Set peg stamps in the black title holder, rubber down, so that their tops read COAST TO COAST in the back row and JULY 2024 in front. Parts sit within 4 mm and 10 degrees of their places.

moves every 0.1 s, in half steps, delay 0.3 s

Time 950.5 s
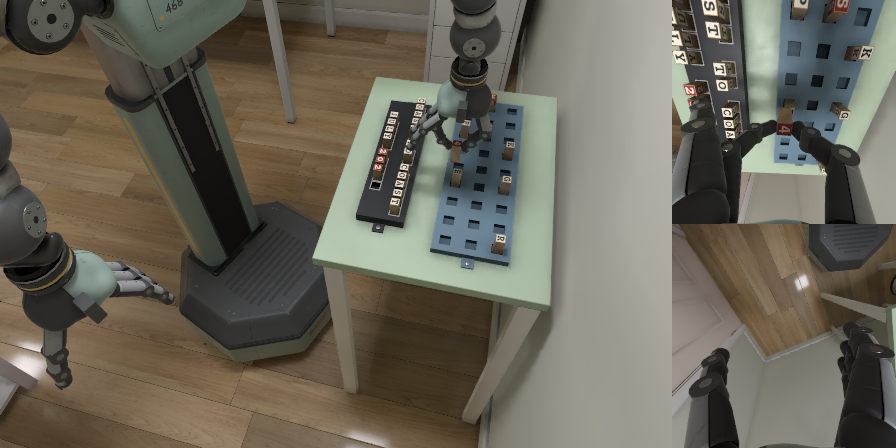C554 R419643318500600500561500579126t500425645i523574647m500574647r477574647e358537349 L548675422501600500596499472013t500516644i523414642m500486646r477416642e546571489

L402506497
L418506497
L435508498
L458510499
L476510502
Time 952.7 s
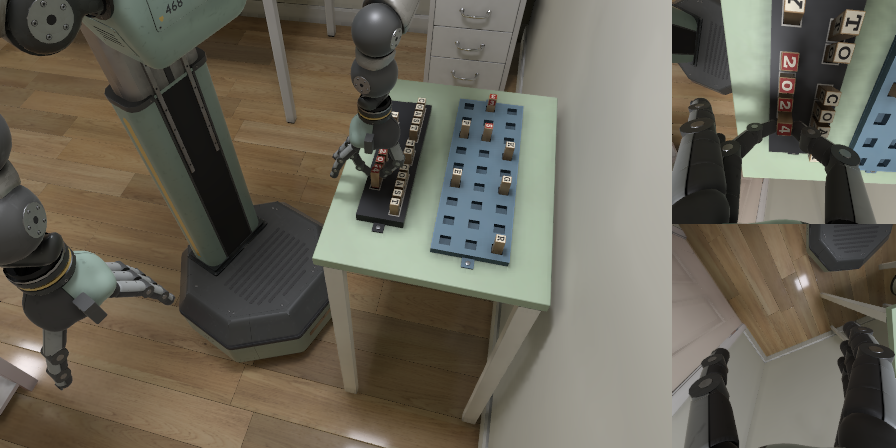C554 R419643318500600500561500579126t500425645i523574647m500574647r477574647e358537349 L509688420500600500596500472013t500516644i523413642m500486646r477421645e543581474

hold
hold
hold
L499500504t500496499i500499499m500506498r500501500
Lt500501500i500499500m500501500r500501500
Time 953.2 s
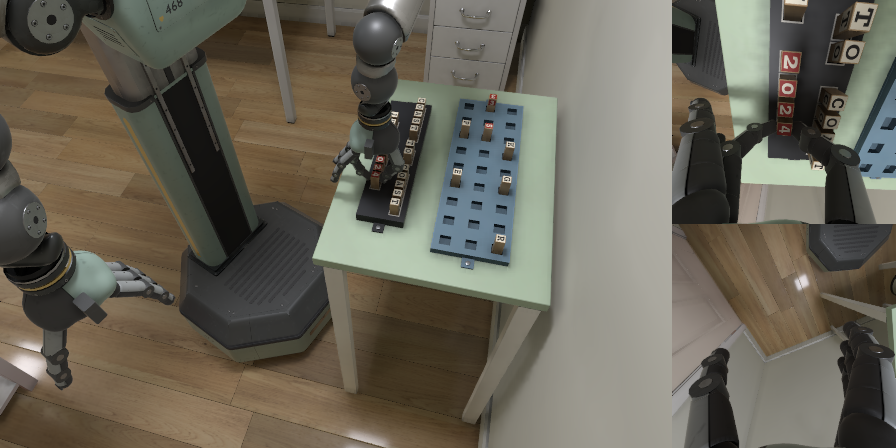C554 R419643318500600500561500579126t500425645i523574647m500574647r477574647e358537349 L509691420500600500596500472013t500516644i523413642m500486646r477421645e543583474

Lm500499500r500499500
L501500502t500501500i500499499r500499500
Lt500501500m500499500
Li500501501m500499500
L499496502t500505500m500495500r500499499
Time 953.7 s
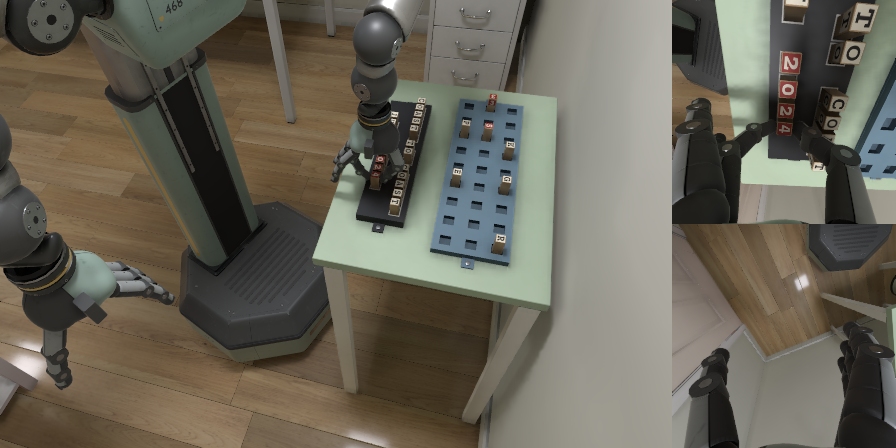C554 R419643318500600500561500579126t500425645i523574647m500574647r477574647e358537349 L509691420500600500596500472016t500518645i523414642m500485646r477421645e543583474

L499492502t500508500i500492494m500491500r500488493
L499480502t500511500i500489492m500488500r500484490
L499464502t500513500i500491493m500487500e501470504
L499448502t500513500m500488500r500488492
L495440505t500513500i500490492m500488500r500492494
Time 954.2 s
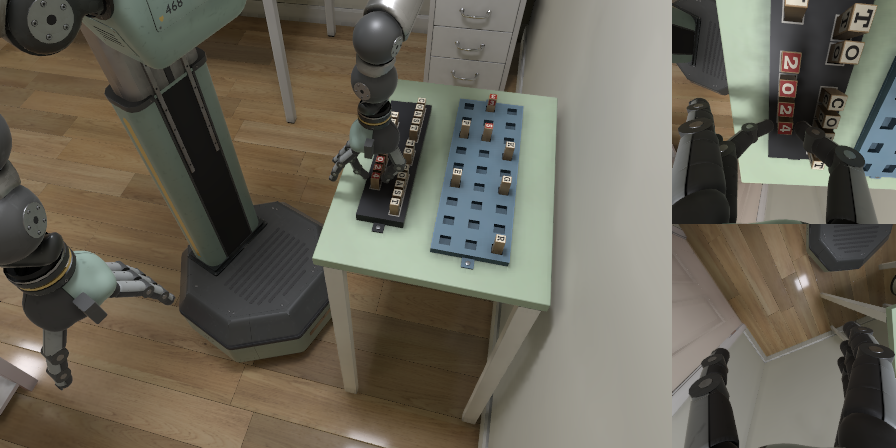C554 R419643318500600500561500579126t500425645i523574647m500574647r477574647e358537349 L509690420500600500596500472027t500523645i523411640m500478646r477415642e543583474

L491434506t500513500i500489491m500488500r500493495
L487428507i500491492
L484434508i500496496r500496496
L479442508e490448503
L479450508e485440500
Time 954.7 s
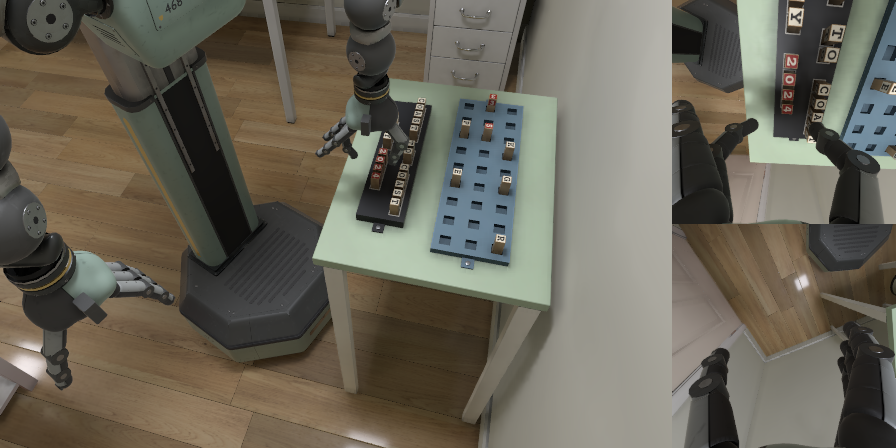C554 R419643318500600500561500579126t500425645i523574647m500574647r477574647e358537349 L507675420500600500596500472062t500541645i523400631m500460647r477401632e543573476

L482458509r500496496e485454498
L487472507r500496496
L493482504
hold
hold
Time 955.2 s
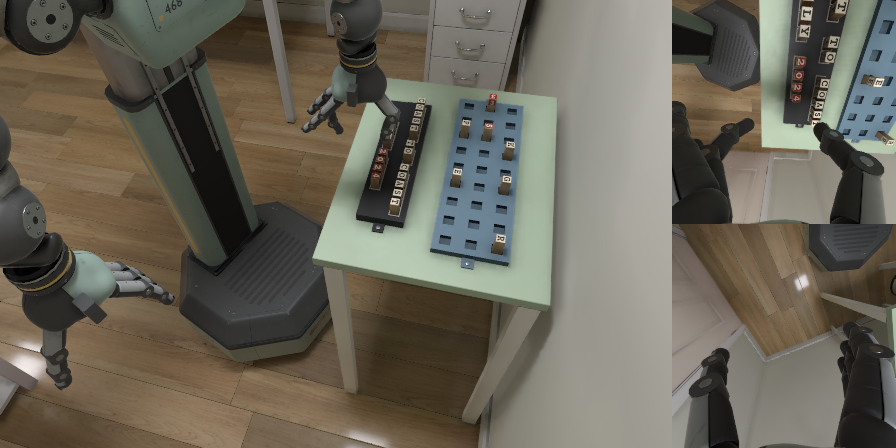C554 R419643318500600500561500579126t500425645i523574647m500574647r477574647e358537349 L503662422500600500596500472069t500544645i523398629m500457647r477401632e540560478

hold
hold
hold
L499498504
hold
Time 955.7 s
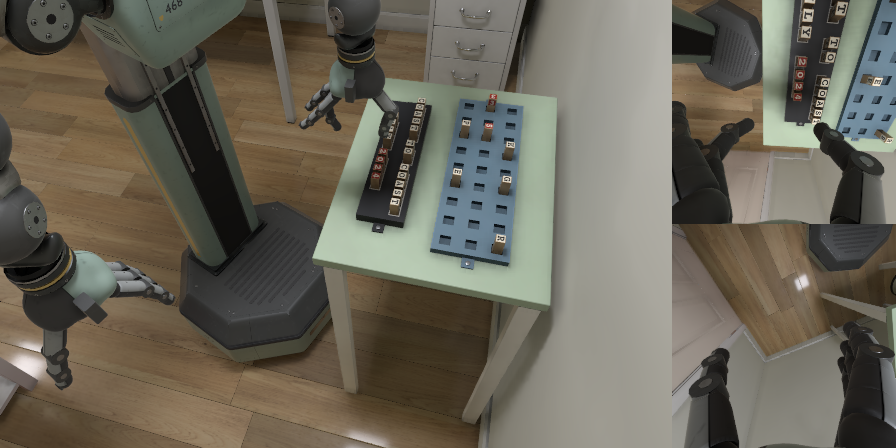C554 R419643318500600500561500579126t500425645i523574647m500574647r477574647e358537349 L502660422500600500596500472069t500545645i523398629m500457647r477401632e540559478

hold
hold
hold
hold
hold
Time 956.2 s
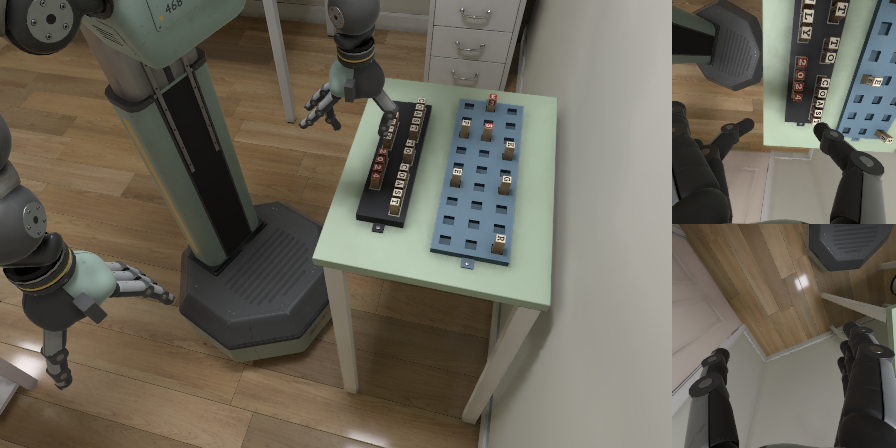C554 R419643318500600500561500579126t500425645i523574647m500574647r477574647e358537349 L502660422500600500596500472069t500545645i523398629m500457647r477401632e540559478

done
